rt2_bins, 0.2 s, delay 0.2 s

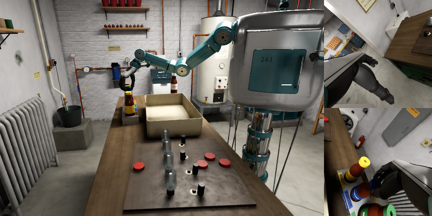R 117 -775 185, 1 -2 -100, 88 -48 2, 30, tips 14 24 124, 25 69 125, 5 70 125. L 437 129 260, 0 0 -100, -100 0 0, 96, tips 15 12 123, 21 -106 124, 4 -106 125. Base. Camera 1065 -167 453, -87 -35 -34, -37 93 -1

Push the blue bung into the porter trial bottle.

0 129 129 137 128 128 128 134 129 120 127 128 135 128 128 135 128 128 128 128 128 128 128 0 128 128 128 128 128 128 128 128 128 128 128 128
